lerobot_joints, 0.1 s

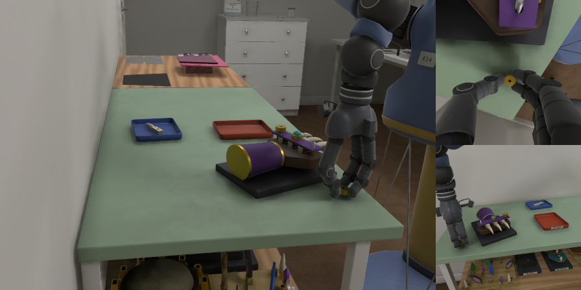R joints 116 0 -114 92 -66 25 2, 721 189 847, 0 -1 -100, -100 0 0, 13, tips 0 -19 176, 15 16 178, -15 17 178. Torso joints 511. Camera 1366 749 1225, -49 -80 -34, -86 51 3
{"j1.pos": 115.8, "j2.pos": -0.2, "j3.pos": -114.0, "j4.pos": 92.1, "j5.pos": -65.5, "j6.pos": 24.7, "j7.pos": 2.3, "grip.pos": 9, "thumb_x.pos": 0.0, "thumb_y.pos": -18.9, "thumb_z.pos": 176.5, "index_x.pos": 15.2, "index_y.pos": 16.2, "index_z.pos": 177.9, "middle_x.pos": -15.2, "middle_y.pos": 17.3, "middle_z.pos": 178.2, "t1.pos": 511.1}

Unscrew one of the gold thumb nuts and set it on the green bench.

{"j1.pos": 115.8, "j2.pos": -0.2, "j3.pos": -114.1, "j4.pos": 92.1, "j5.pos": -65.6, "j6.pos": 24.8, "j7.pos": 2.0, "grip.pos": 0, "thumb_x.pos": 0.0, "thumb_y.pos": -11.4, "thumb_z.pos": 174.0, "index_x.pos": 15.2, "index_y.pos": 12.1, "index_z.pos": 176.9, "middle_x.pos": -15.2, "middle_y.pos": 10.8, "middle_z.pos": 176.1, "t1.pos": 511.2}
